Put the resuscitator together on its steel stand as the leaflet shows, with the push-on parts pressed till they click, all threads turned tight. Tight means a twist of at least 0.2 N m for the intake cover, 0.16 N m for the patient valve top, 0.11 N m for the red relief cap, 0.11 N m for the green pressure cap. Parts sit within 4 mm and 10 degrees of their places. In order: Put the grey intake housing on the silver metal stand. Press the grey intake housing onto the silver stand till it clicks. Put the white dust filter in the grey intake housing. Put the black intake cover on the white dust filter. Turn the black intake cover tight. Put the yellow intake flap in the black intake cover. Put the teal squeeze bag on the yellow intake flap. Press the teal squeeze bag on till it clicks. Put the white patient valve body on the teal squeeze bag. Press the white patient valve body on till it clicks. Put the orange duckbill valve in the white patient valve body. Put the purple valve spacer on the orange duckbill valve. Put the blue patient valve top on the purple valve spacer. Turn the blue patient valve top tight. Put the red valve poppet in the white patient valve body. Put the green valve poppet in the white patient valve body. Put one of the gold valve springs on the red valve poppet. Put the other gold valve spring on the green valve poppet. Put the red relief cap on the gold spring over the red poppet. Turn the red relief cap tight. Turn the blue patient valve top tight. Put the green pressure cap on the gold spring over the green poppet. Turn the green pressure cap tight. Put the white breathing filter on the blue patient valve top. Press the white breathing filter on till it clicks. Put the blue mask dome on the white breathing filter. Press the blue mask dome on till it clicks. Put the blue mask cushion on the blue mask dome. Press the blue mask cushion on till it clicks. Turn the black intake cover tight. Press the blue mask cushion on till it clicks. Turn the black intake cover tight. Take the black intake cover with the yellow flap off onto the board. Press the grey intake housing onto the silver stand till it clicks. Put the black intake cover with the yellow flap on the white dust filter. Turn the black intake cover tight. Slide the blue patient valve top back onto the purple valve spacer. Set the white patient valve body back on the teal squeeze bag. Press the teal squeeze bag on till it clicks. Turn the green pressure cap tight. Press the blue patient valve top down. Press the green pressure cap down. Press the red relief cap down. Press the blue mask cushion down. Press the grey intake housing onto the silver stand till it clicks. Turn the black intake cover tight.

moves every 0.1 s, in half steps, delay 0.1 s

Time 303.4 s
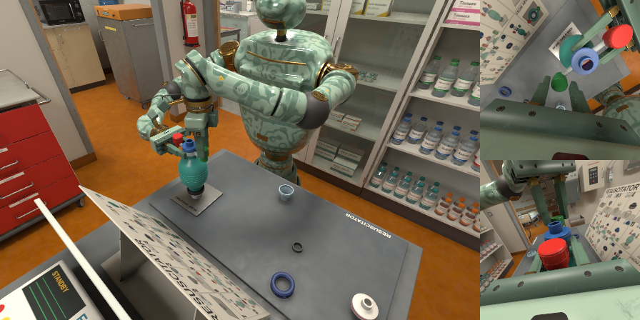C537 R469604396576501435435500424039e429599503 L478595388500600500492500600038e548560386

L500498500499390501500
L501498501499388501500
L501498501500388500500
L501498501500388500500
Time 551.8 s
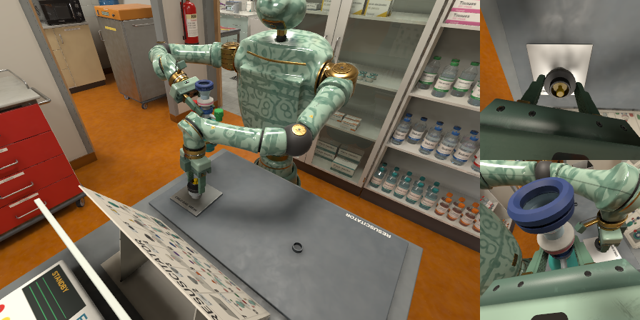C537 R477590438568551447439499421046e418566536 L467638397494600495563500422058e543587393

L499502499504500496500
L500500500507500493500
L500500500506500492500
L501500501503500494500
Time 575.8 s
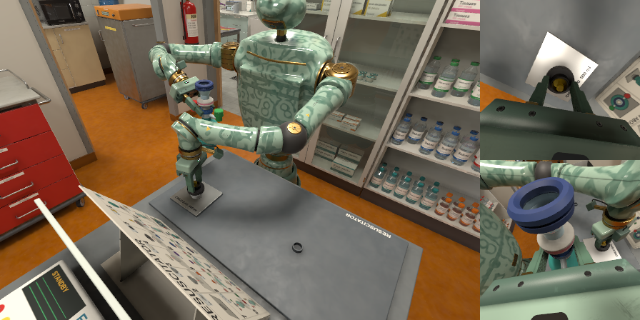C537 R477590438568551447439499421046e418566536 L467637397499600500464500407042e541587395

L501506501
L500504500
hold
hold
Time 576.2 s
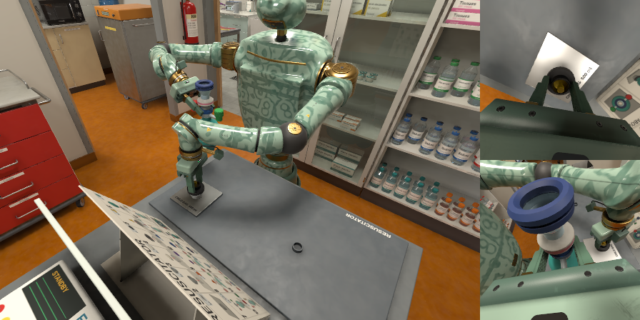C537 R477590438568551447439499421046e418566536 L467637398499600500464500407042e541587395

hold
hold
L500502500
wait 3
L500502500500506500500
L500502500500512500500
L500502500499514501500
L500502500499514501500
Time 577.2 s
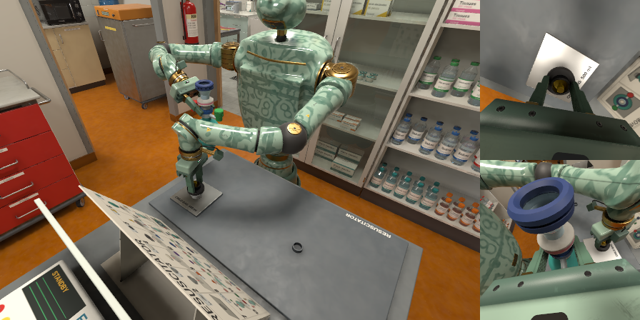C537 R477590438568551447439499421046e418566536 L467637398499600500458500409042e541588395

hold
L501502499500504500500
hold
hold
hold
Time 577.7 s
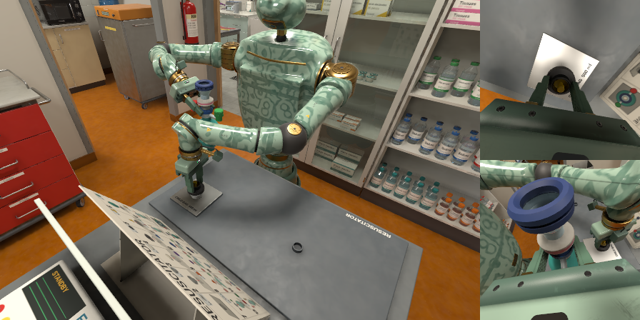C537 R477590438568551447439499421046e418566536 L467637398499600500455500411042e541588395

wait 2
L501484499499500499527
L504466499
L509442495
L522432485500502500500
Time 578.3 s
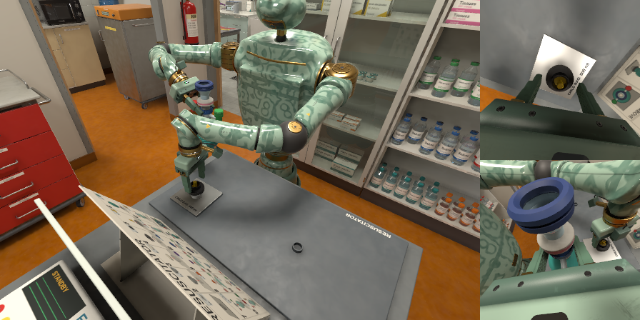C537 R477590437568551447439500421046e418566535 L468631397499600500455499411069e541584393

L545434469501506501500
L568446452500512500500
L579452444500516500500
R501498499 L579454444501516499500e570484461
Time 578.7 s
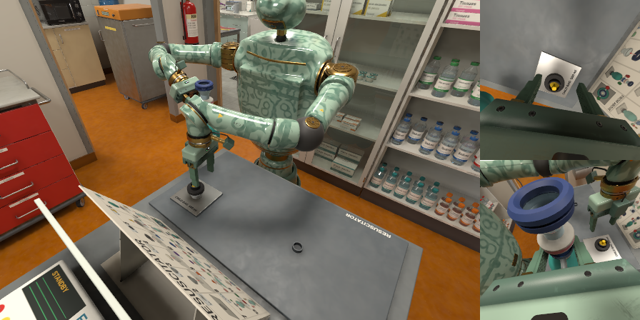C537 R477590437568551447439500421046e418566536 L480619388499600500448499414069e552578384

R497498489 L579456444501516499500
R497498473 L574458447500516497500
R493498449 L564464454500514497500
R488496429 L553472463501510499500
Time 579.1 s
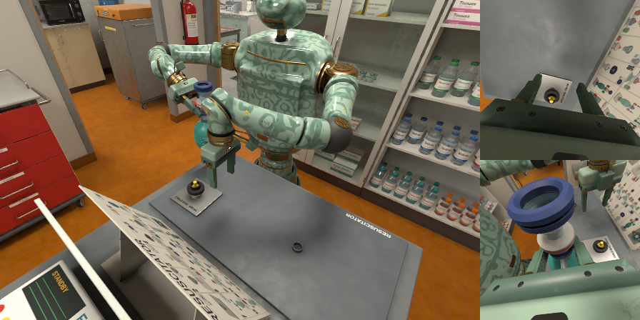C537 R476590432568551447439500421046e417566530 L495611377499600500439499421069e566574378

R484496410 L539480474500508500500
R484496399 L526486484
R484498396e518494403 L514490492
R484498402
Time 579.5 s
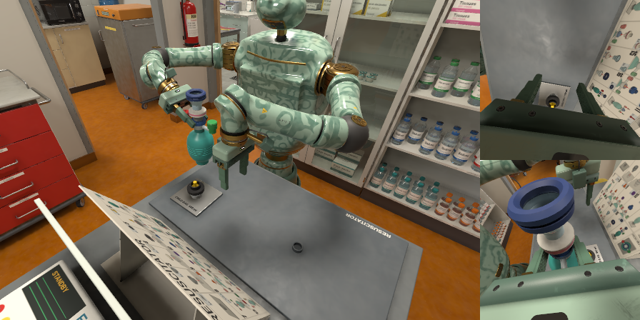C537 R472590412569551448440500420046e419566511 L501608373499600500436499423069e571572376

R485496418
R488496435
R491496453
R497496470
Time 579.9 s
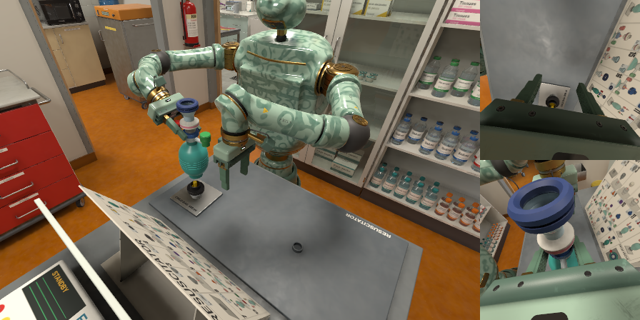C537 R469590397568551448439500421046e424566498 L501608373500600500436500423069e571572377

R499496487
hold
hold
hold
hold
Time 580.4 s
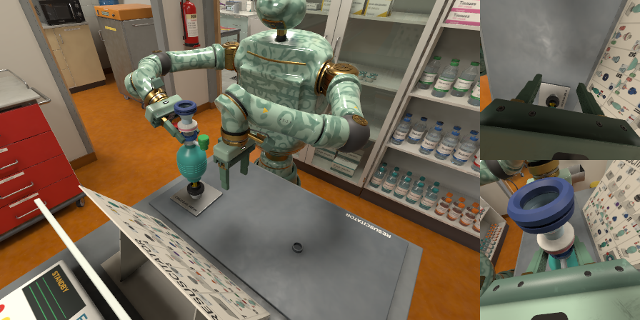C537 R469590395568551447439499421046e425566496 L501608373500600500436500423069e571572376

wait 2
R500506500
R500514500
R500518500 L500500500
R501516501
R501514501
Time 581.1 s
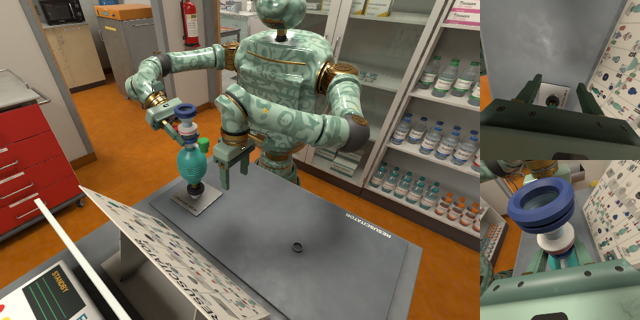C537 R469593395568551447439499421046e425568496 L501608373500600500436500423069e571572377

R501512501
hold
hold
hold
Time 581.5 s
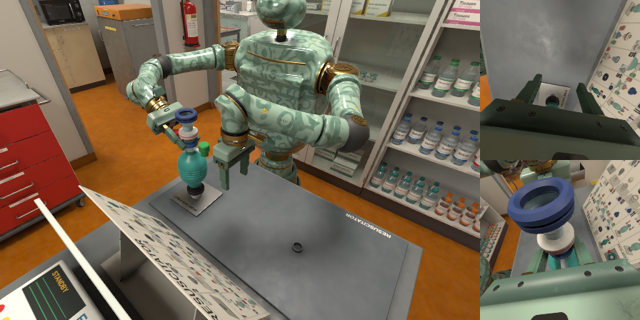C537 R469596395568551447439499421046e425569496 L501608373500600500436500423069e571572377

hold
R500498503
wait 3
R501498501
R501500501
R501502501
R501504501
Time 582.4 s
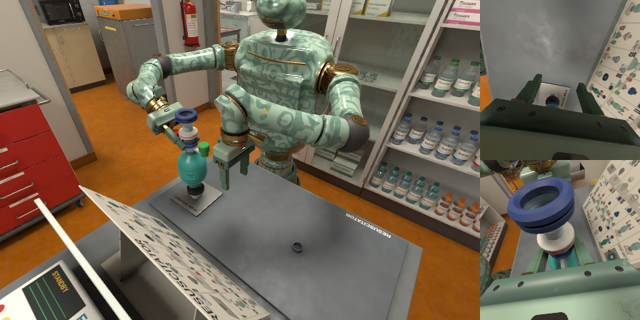C537 R469596395568551447439499421046e425569496 L501608373500600500436500423069e571572377

hold
R501502501
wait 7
R503498500
R503496500
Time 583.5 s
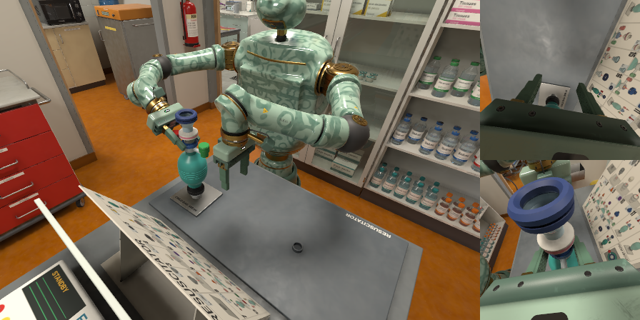C537 R469596395568551447439499421046e425570496 L501608373500600500436500423069e571572377

hold
R501498501
R501500501
hold
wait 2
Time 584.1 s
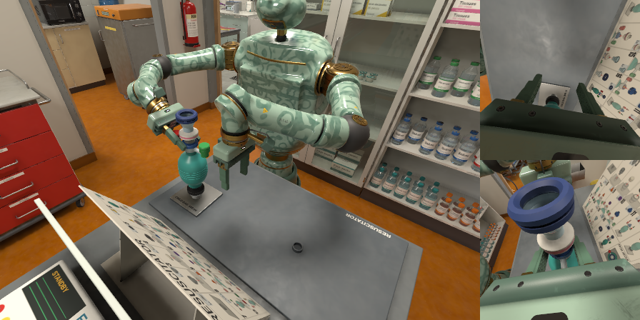C537 R469596395568551447439499421046e425570496 L501608373500600500436500423069e571572377

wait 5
R505496506497500503500
R508494512493500504500
R512494516491500505500
R512494516491500505500
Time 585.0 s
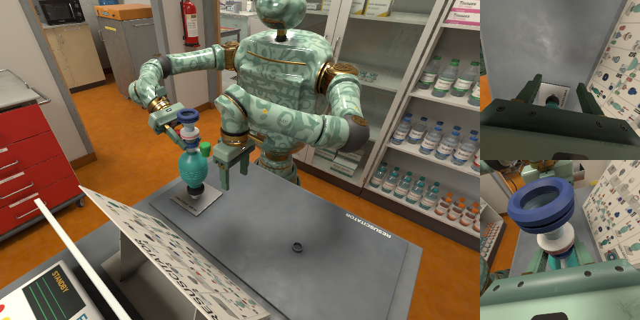C537 R470596396567551446439496421046e424570499 L501608373500600500436500423069e571572377

R508498509494500505500
R503500503
R500500500
hold
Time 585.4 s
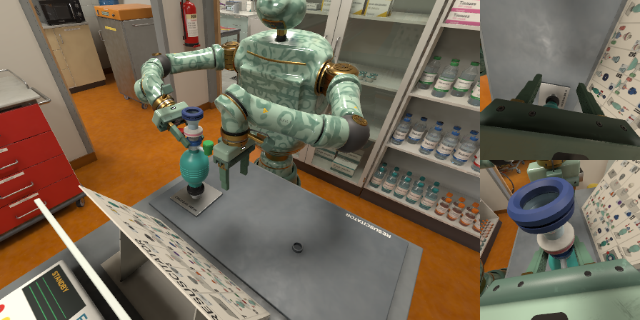C537 R472596398565551444439491421046e423569500 L501608373500600500436500423069e571572377

R499498499
R499498499
R497498497501500499500
R496500496503500497500
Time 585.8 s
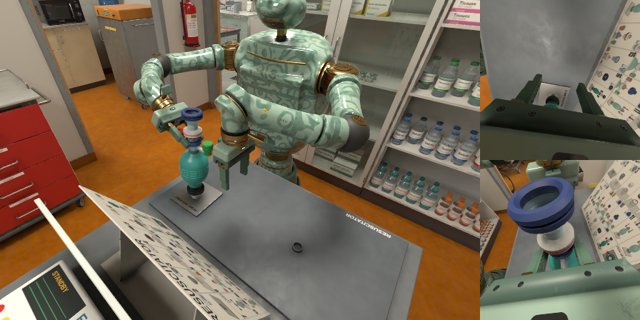C537 R471596397566551444439492421046e423570499 L501608373499600500436500423069e571572377

R495500494503500497500
R495502494504500496500
R495504494504500496500
R496502496503500497500
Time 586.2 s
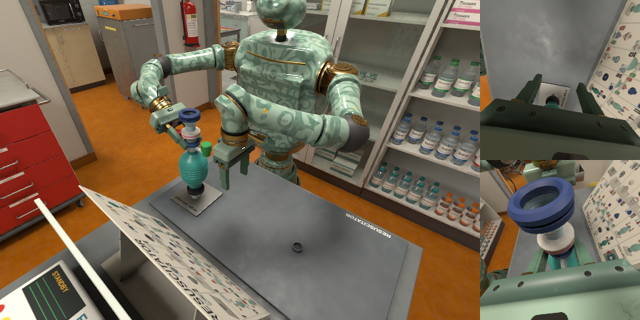C537 R470597396567551446439496421046e424570497 L501608373500600500436500423069e571572377

R497500497503500497500
hold
hold
hold
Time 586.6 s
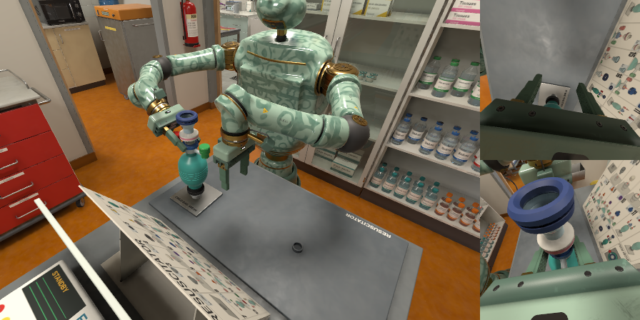C537 R469597395568551447439499421046e425571496 L501608373500600500436500423069e571572377

hold
hold
R500498500
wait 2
R501498501
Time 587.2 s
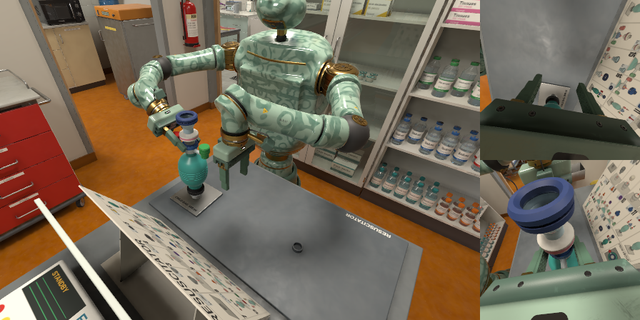C537 R469598395568551447439499421046e425571496 L501608373500600500436500423069e571572377

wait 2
R500502503500500500490
R500504503
R500506503
R500504500
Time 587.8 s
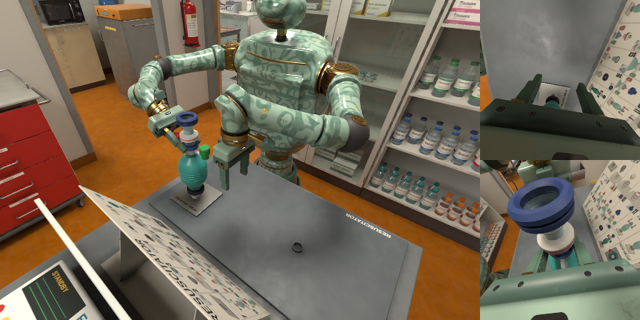C537 R469599395568551447439499421045e425571496 L501608373500600500436500423069e571572377

R500504500
R501502501
hold
hold
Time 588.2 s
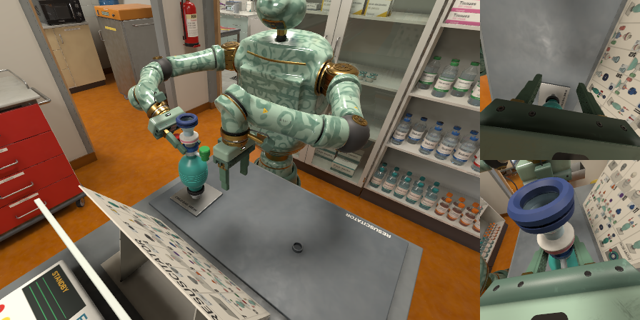C537 R469599395568551447439499421045e425572496 L501608373500600500436500423069e571572377

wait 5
R500502500
R500504500
R500506500
hold
R500508500
hold
hold
hold
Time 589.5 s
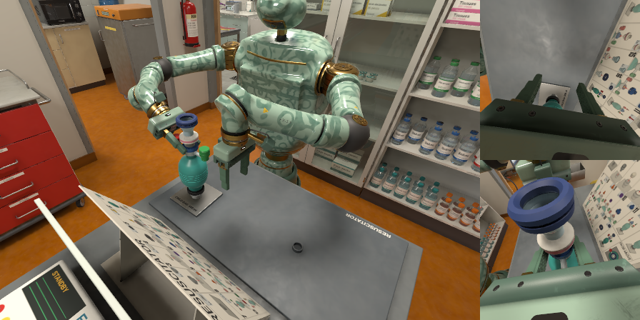C537 R469600395568551447439499421045e425572496 L501608373499600500436499423069e571572377

hold
R500508500501500501500
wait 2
R500510500
R500512500
R500514500
R500516500
R500518500503500500500
R501520499
R501520499
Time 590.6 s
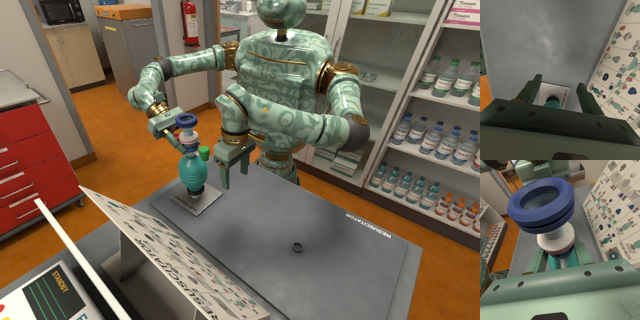C537 R469600395569550447439500421045e425572496 L501608373499600500436499423069e571572377

R501520499
hold
R500520500
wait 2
R500516500
R500512500
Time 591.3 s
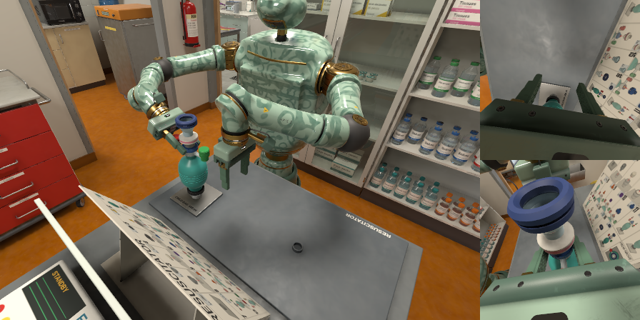C537 R469600395569550447439500421045e425573496 L501608373499600500436499423069e571572377

R501508501501500501500
R503506500
R501502501
R501500501
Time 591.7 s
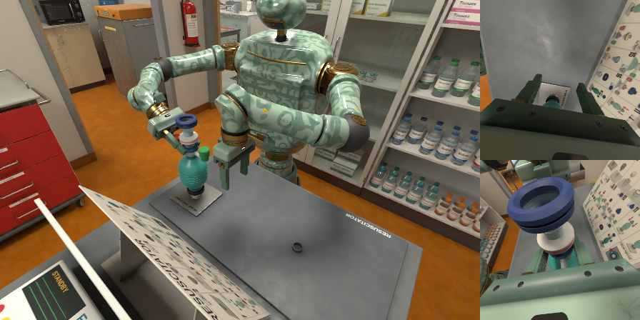C537 R469600395568550447439500421045e425572496 L501608373499600500436499423069e571572377

R501500501500500503500
hold
hold
hold
hold
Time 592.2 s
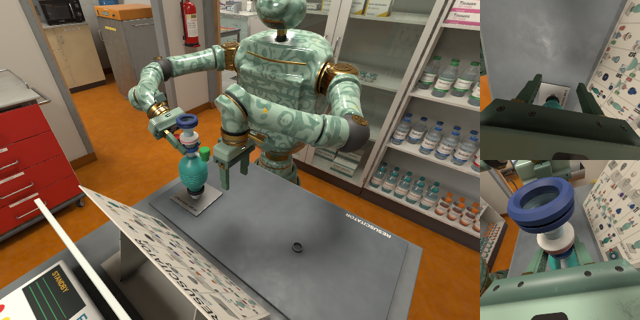C537 R469600395568551447439499421045e425572496 L501608373499600500436499423069e571572377

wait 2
R501498501
hold
R499496501
R499496501500500500500
hold
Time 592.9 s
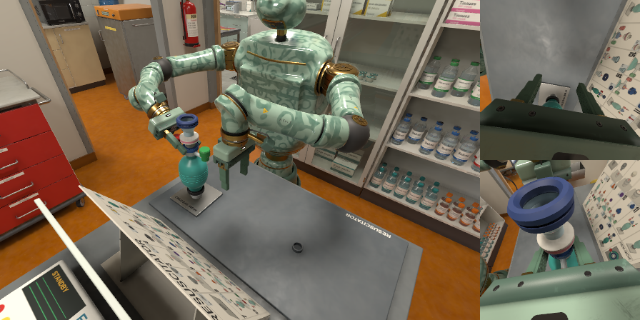C537 R469600395568551447439499421045e425572496 L501608373500600500436500423069e571572377

hold
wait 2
R501496501
hold
hold
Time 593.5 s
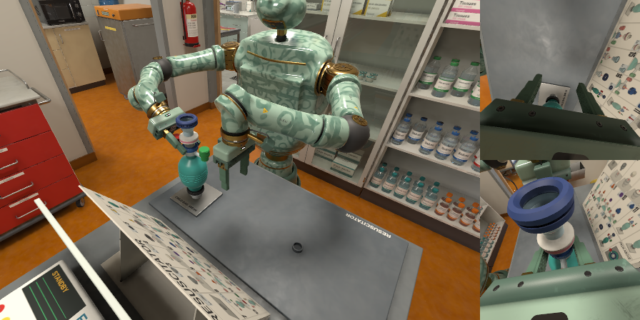C537 R469599395568551447439499421045e425572496 L501608373499600500436500423069e571572377

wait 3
R501494501
R501492501
R500490503
R500490503
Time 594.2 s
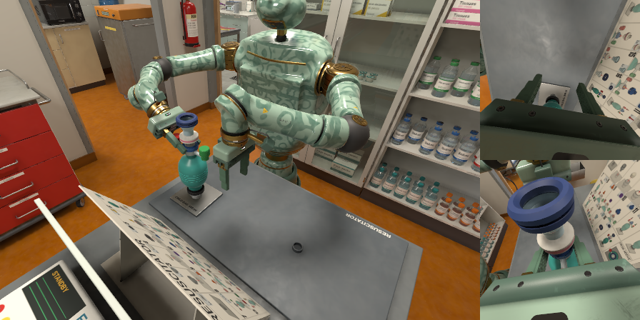C537 R469599395568551447439499421045e425571496 L501608373500600500436500423069e571572377

hold
hold
R501502501
R501504501
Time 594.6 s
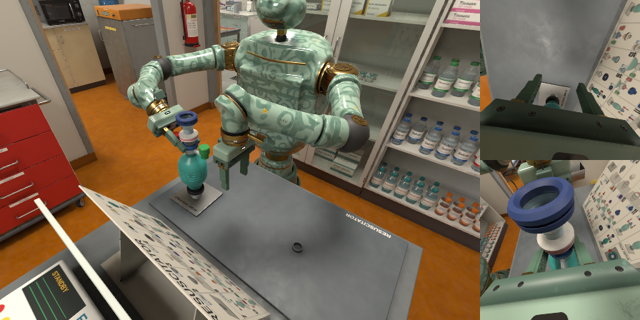C537 R469598395568551447439499421045e425571496 L501608373500600500436500423069e571572377

R501506501
R501504501
hold
hold
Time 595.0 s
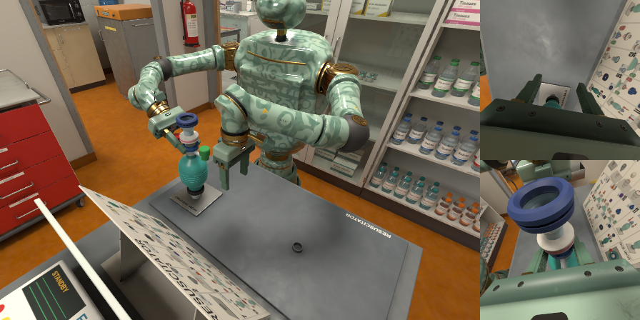C537 R469599395568551447439499421045e425572496 L501608373500600500436500423069e571572377

hold
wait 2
R501500501500500500513
hold
hold
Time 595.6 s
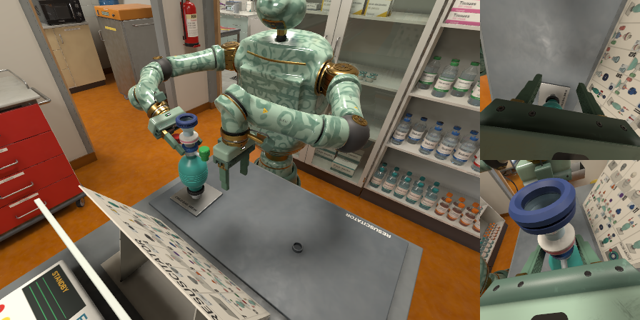C537 R469599395568551447439499421058e425572496 L501608373499600500436500423069e571572377

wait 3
R494498505
R486498511
R484500512496500496500
R493504507489500486500
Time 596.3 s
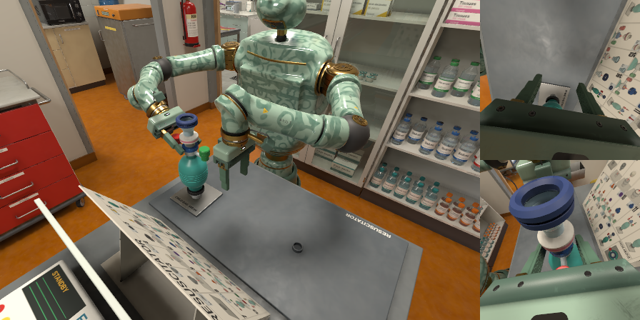C537 R467599396568551447439499421058e424573498 L501608373499600500436500423069e571572377

R500506503484500480500
R501506501482500475500
R501506501482500475500
R500506500481500477500
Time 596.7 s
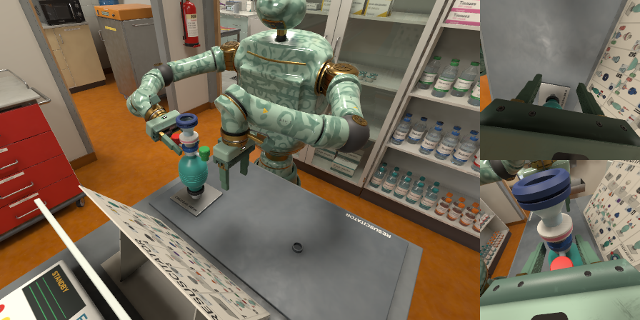C537 R467601397574534443439500421058e424583501 L501608373499600500436500423069e571572377

R499506501482500478500
R500506503484500477500e513546507
R500506503482500475500
R500506503481500477500
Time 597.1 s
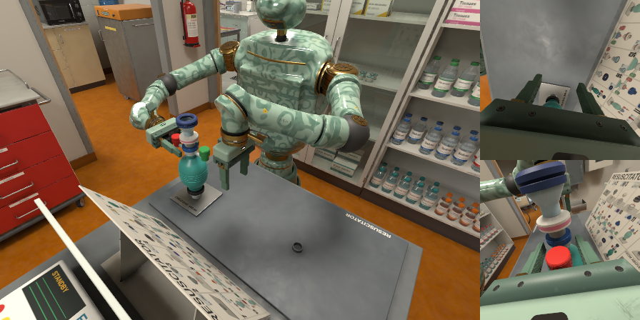C537 R467602397578515440439500421058e427594503 L501608373499600500436500423069e571572377

R499506501485500481500
hold
L501498501
hold
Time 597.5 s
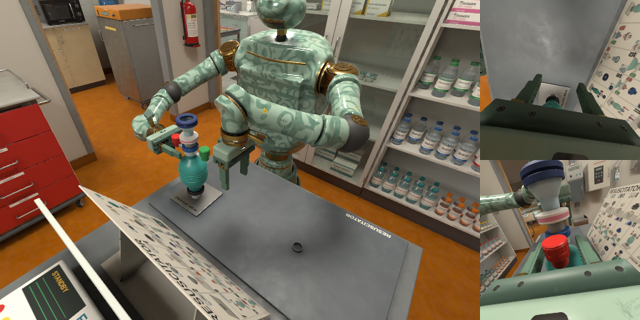C537 R467604397579501439439499421058e429599503 L501608373500600500436500423069e571572377

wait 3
R501498501
hold
hold
R504498499500500500491
R509498495
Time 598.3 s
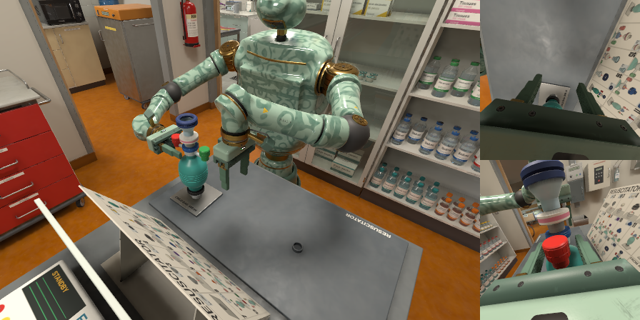C537 R467603397579501439439499421058e429599503 L501608373500600500436500423069e571572377

R511500495500498500500
R511500495
R509498495
R509498495
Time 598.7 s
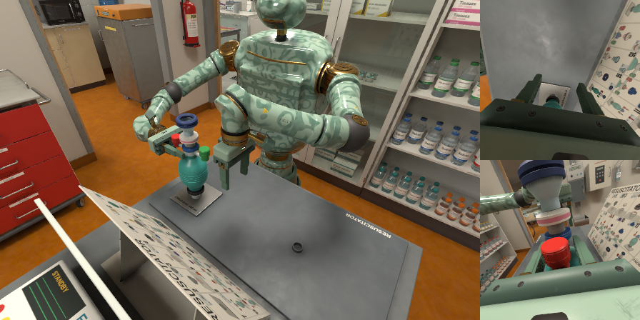C537 R469603396580501440440499420049e430599501 L501608373500600500436500423069e571572377

hold
R503500500
hold
hold
hold
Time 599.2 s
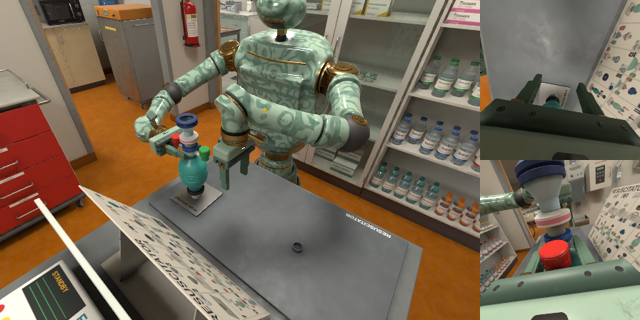C537 R470603395580501440440499420049e431599501 L501608373500600500436500423069e571572377

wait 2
R501498501500500500460
R501498501500500500460
R500498500500500500462
hold
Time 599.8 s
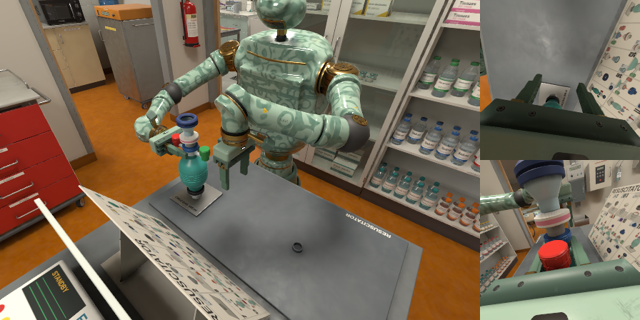C537 R470603395580501440440500420038e431599501 L501608373500600500436500423069e571572377

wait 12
R501498501501500499500
R501498501503500497500
hold
hold
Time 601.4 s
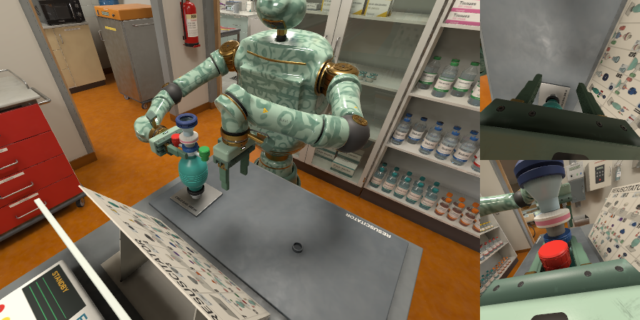C537 R470603395580501440439501420038e431599501 L501608373500600500436500423069e571572377

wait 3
R501500501504500499500
hold
hold
R500500503503500497500
hold
